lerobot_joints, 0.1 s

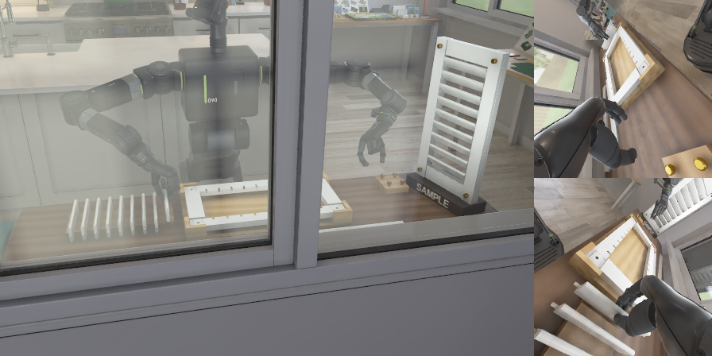R joints 71 68 -76 103 107 -56 -66, 455 -264 860, 21 -1 -98, 6 100 0, 5, tips 15 34 124, 24 54 126, 7 55 125, -10 40 61, -21 39 55. L joints 67 84 -67 87 126 -61 -101, 463 458 907, 42 5 -91, -12 99 0, 53, tips 15 -13 124, 24 -81 126, 6 -81 125, -10 -40 66, -22 -39 59. Torso joints 255. Base. Camera 1936 -357 1653, -86 25 -45, 27 96 1
{"right_j1.pos": 71.3, "right_j2.pos": 68.2, "right_j3.pos": -75.6, "right_j4.pos": 103.0, "right_j5.pos": 107.1, "right_j6.pos": -55.5, "right_j7.pos": -66.1, "right_grip.pos": 5, "right_thumb_x.pos": 15.3, "right_thumb_y.pos": 34.5, "right_thumb_z.pos": 124.4, "right_index_x.pos": 23.7, "right_index_y.pos": 54.1, "right_index_z.pos": 126.2, "right_middle_x.pos": 7.0, "right_middle_y.pos": 54.7, "right_middle_z.pos": 124.9, "right_ring_x.pos": -9.5, "right_ring_y.pos": 40.2, "right_ring_z.pos": 60.7, "right_little_x.pos": -20.6, "right_little_y.pos": 39.3, "right_little_z.pos": 54.8, "left_j1.pos": 66.8, "left_j2.pos": 84.2, "left_j3.pos": -67.3, "left_j4.pos": 87.3, "left_j5.pos": 125.7, "left_j6.pos": -60.7, "left_j7.pos": -100.5, "left_grip.pos": 55, "left_thumb_x.pos": 14.8, "left_thumb_y.pos": -12.8, "left_thumb_z.pos": 124.2, "left_index_x.pos": 23.7, "left_index_y.pos": -80.5, "left_index_z.pos": 125.5, "left_middle_x.pos": 6.2, "left_middle_y.pos": -81.4, "left_middle_z.pos": 125.2, "left_ring_x.pos": -9.8, "left_ring_y.pos": -40.0, "left_ring_z.pos": 66.4, "left_little_x.pos": -21.6, "left_little_y.pos": -39.2, "left_little_z.pos": 59.1, "t1.pos": 255.4, "forward.pos": 0.0, "left.pos": 0.0, "turn_left.pos": 0.0}

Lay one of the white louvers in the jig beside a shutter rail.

{"right_j1.pos": 74.2, "right_j2.pos": 65.6, "right_j3.pos": -74.5, "right_j4.pos": 105.3, "right_j5.pos": 105.1, "right_j6.pos": -57.7, "right_j7.pos": -59.1, "right_grip.pos": 0, "right_thumb_x.pos": 17.3, "right_thumb_y.pos": 53.0, "right_thumb_z.pos": 117.4, "right_index_x.pos": 22.0, "right_index_y.pos": 44.1, "right_index_z.pos": 121.7, "right_middle_x.pos": 5.4, "right_middle_y.pos": 47.7, "right_middle_z.pos": 121.1, "right_ring_x.pos": -9.5, "right_ring_y.pos": 40.2, "right_ring_z.pos": 57.7, "right_little_x.pos": -20.6, "right_little_y.pos": 39.3, "right_little_z.pos": 52.8, "left_j1.pos": 66.8, "left_j2.pos": 84.2, "left_j3.pos": -67.4, "left_j4.pos": 87.2, "left_j5.pos": 125.7, "left_j6.pos": -60.8, "left_j7.pos": -100.6, "left_grip.pos": 56, "left_thumb_x.pos": 14.6, "left_thumb_y.pos": -13.1, "left_thumb_z.pos": 124.2, "left_index_x.pos": 23.7, "left_index_y.pos": -80.4, "left_index_z.pos": 125.5, "left_middle_x.pos": 6.2, "left_middle_y.pos": -81.2, "left_middle_z.pos": 125.7, "left_ring_x.pos": -9.9, "left_ring_y.pos": -39.4, "left_ring_z.pos": 65.8, "left_little_x.pos": -21.1, "left_little_y.pos": -39.4, "left_little_z.pos": 58.7, "t1.pos": 255.4, "forward.pos": 0.0, "left.pos": 0.0, "turn_left.pos": 0.0}
